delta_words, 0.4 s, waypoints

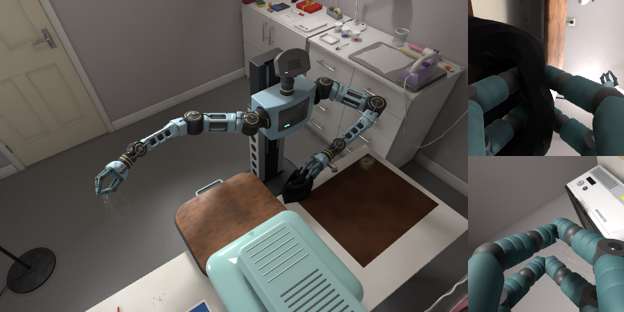R -581 902 663, -49 7 -87, 46 87 -19, 0, tips 16 4 128, 19 12 134, -19 4 132, -19 -5 132. L 252 1143 880, -78 20 -59, -15 -98 -12, 1, tips 18 0 128, 19 -16 129, -19 -18 130, -19 0 128. Camera 1991, -6 74 67, 100 7 0

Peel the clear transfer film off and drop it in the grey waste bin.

R down 20t502516489i500458471m500464472r500534474 L right 1 up 1 tipaway 0 close 1t500485491i500528485m500529484r500475482
